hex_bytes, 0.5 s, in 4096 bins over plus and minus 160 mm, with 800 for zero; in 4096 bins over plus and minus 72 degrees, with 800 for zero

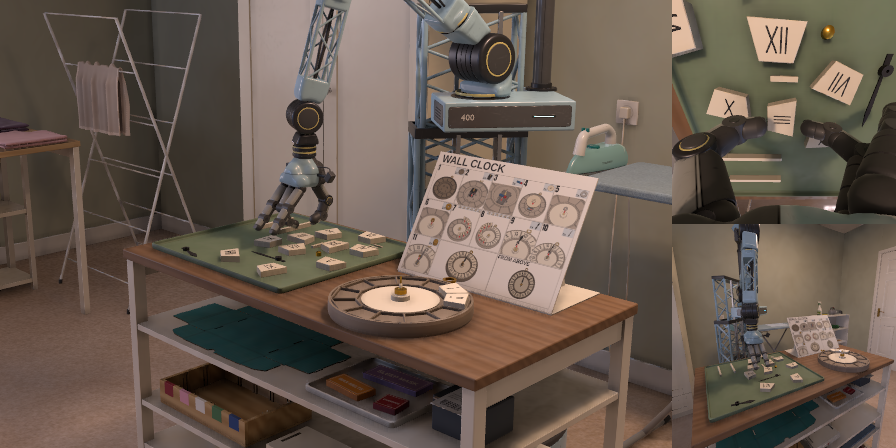R -81 654 2412, -1 100 -1, -73 -2 -68, 41, tips 0 -33 158, 30 124 157, 0 31 160, -30 124 157. Base. Camera 708, 0 26 97, 100 0 0

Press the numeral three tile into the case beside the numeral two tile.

77E7E2851800800800BB7800800800800800800800800800800800800800800800
